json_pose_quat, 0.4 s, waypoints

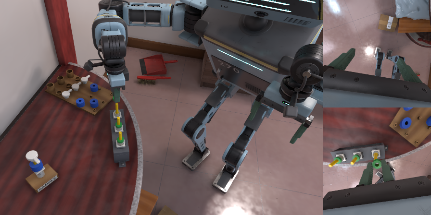R 492 -298 160, 0 0 -100, -55 -84 0, 23. L 380 206 297, 0 0 -100, 0 -100 0, 110. Base. Camera 961 229 805, -59 -40 -70, -63 77 9
{"right": {"position": [0.492, -0.298, 0.160], "rotation": [0.002, 0.959, -0.284, -0.001], "gripper": 0.023}, "left": {"position": [0.380, 0.206, 0.297], "rotation": [0.000, -1.000, 0.000, 0.000], "gripper": 0.110}, "base": [0.000, 0.000, 0.000]}

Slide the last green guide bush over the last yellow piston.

{"right": {"position": [0.494, -0.294, 0.156], "rotation": [0.000, 0.959, -0.284, 0.000], "gripper": 0.009}}
